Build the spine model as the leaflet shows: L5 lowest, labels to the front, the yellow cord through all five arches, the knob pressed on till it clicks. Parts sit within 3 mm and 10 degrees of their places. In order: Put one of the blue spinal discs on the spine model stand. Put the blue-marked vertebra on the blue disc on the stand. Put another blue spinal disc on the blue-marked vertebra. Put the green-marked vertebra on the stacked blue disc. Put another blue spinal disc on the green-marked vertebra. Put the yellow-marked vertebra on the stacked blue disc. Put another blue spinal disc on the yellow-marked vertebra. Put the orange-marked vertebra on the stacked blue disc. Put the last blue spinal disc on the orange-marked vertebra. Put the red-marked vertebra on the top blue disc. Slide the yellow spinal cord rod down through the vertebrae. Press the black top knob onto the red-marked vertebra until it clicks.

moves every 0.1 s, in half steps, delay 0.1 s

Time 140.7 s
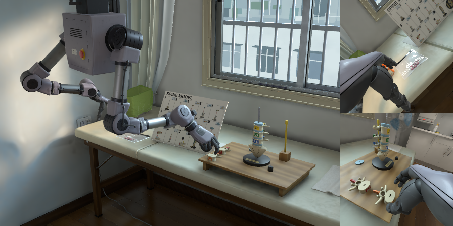C518 R543692697523593530579500439058t515510624i524584625m505583626r489540566l473538560e440643659 L406684804500600500421500439096t515512623i526395624m505394625r484394622l460398603e325616741

hold
hold
hold
hold
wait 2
R508506503
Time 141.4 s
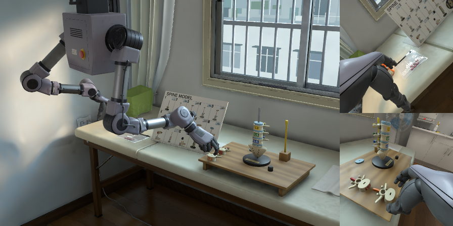C518 R542693697523593530579500439058t515510624i524584625m505583626r489540566l473538560e440643659 L406684804500600500420500439096t515512623i526395624m505394625r484394622l460398603e325616741

R517514507
R517522507
R510528505
R504528502
R500524500
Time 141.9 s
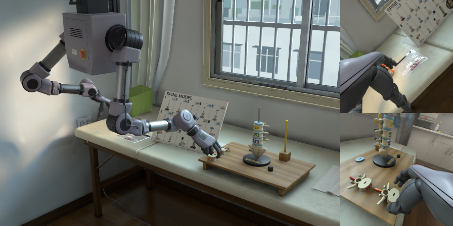C518 R545699698523593530579500439058t515510624i524584625m505583626r489540566l473538560e443644660 L406684804500600500420500439096t515512623i526395624m505394625r484394622l460398603e325616741

R500518500
R500514500
hold
R500502500
hold
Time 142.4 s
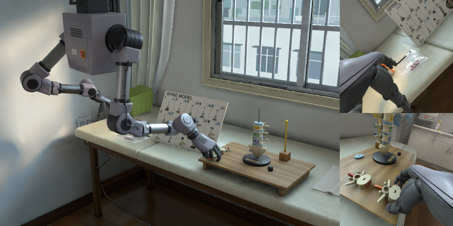C518 R545702698523593530579500439058t515510624i524584625m505583626r489540566l473538560e443644661 L406684804500600500421500439096t515512623i526395624m505394625r484394622l460398603e325616741

hold
Rt500502500i500498500m500498499
Rt500505500i499494500m500494499
hold
Rt500505500i500495500m500495500
Rt500504500i500495500m500496500
Rt500504500m500496500
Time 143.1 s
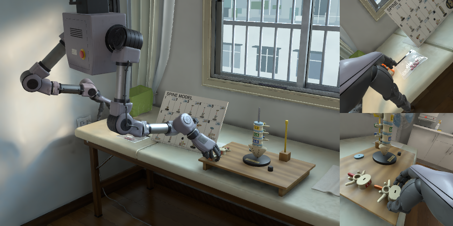C518 R545702698523593530579500439046t515516624i523577625m505576625r489540566l473538560e443644661 L406684804500600500420500439096t515512623i526395624m505394625r484394622l460398603e325616741

Rt500504500i500496500m500496500
Rt500504500i500496500m500496500
Rt499500500i500496500m500496500
Rt500503499i500499500m500499500r500500499
Rt500508499i500499500m500499500r500500498l500500498
Rt501512498i500498499m500498499r500500497
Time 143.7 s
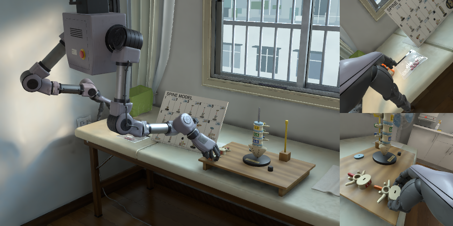C518 R545702698523593530579500439039t515518624i523572625m505572625r489540566l473538560e443644661 L406684804500600500420500439096t515512623i526395624m505394625r484394622l460398603e325616741

Ri500497499r500500497l500500497
Ri500494499m500494498r500500497
Rr500500497l500500498
Rr500500497l500500498
Rr500500497l500500498
